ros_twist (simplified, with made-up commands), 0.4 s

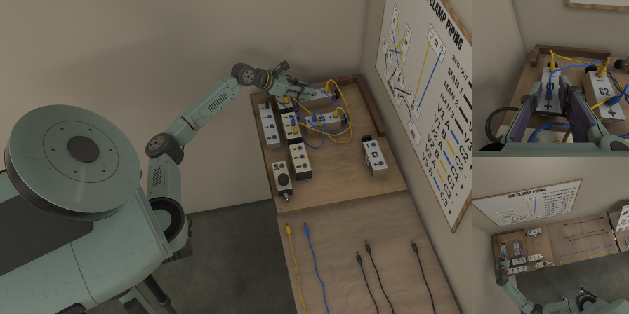R 872 378 98, 81 -22 -55, -24 -97 3, 30. Base. Camera 244 -646 1326, 19 58 -80, 88 -45 -12

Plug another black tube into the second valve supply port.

twist: {linear: {x: -0.059, y: -0.012, z: 0.059}, angular: {x: 0.01, y: 0.02, z: -0.05}}
gripper: {position: 0.030}
cmd_vel: {linear: {x: 0.000, y: 0.000}, angular: {z: 0.000}}
